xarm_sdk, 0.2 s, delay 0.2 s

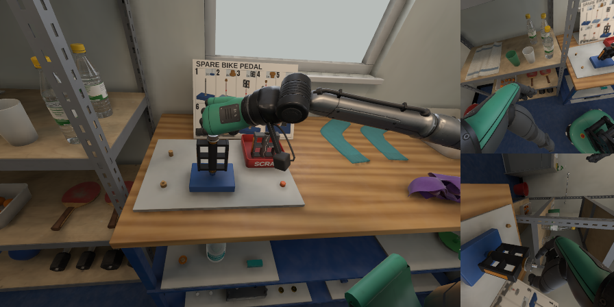R 510 -211 1032, 72 -18 -67, 25 97 1, 21, tips 13 23 124, 15 74 125, 7 44 64, -10 42 57, -22 41 52. L 401 346 1208, -31 -29 -91, -95 13 29, 96, tips 15 12 123, 21 -106 124, 4 -106 125, -13 -107 122, -28 -104 102. Base. Head -28 32. Camera 142 -42 1290, 67 -40 -63, -47 -88 7
right.set_servo_cartesian([510.1, -210.6, 1032.4, 178.8, 48.0, 164.7])
right.set_gripper_position(183)
right.move_thumb(13.3, 23.4, 124.0)
right.move_index(15.3, 73.7, 124.8)
right.move_middle(6.6, 44.4, 64.3)
right.move_ring(-10.4, 41.8, 57.4)
right.move_little(-22.3, 40.9, 52.2)
left.set_servo_cartesian([401.1, 345.8, 1208.5, 162.3, -18.1, -92.0])
left.set_gripper_position(850)
left.move_thumb(15.0, 12.0, 123.1)
left.move_index(21.1, -105.7, 124.2)
left.move_middle(4.0, -106.2, 125.3)
left.move_ring(-12.5, -106.9, 121.5)
left.move_little(-28.1, -104.4, 102.2)
base.move(0.0, 0.0, 0.0)
head.move(-28.1, 31.6)

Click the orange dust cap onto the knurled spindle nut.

right.set_servo_cartesian([491.5, -243.7, 1058.0, 174.4, 44.7, 153.7])
right.set_gripper_position(237)
right.move_thumb(14.8, 18.0, 124.4)
right.move_index(15.3, 76.5, 125.3)
right.move_middle(6.6, 43.0, 73.2)
right.move_ring(-10.1, 40.1, 62.9)
right.move_little(-21.3, 39.7, 57.8)
left.set_servo_cartesian([401.2, 345.9, 1208.5, 162.3, -18.1, -92.0])
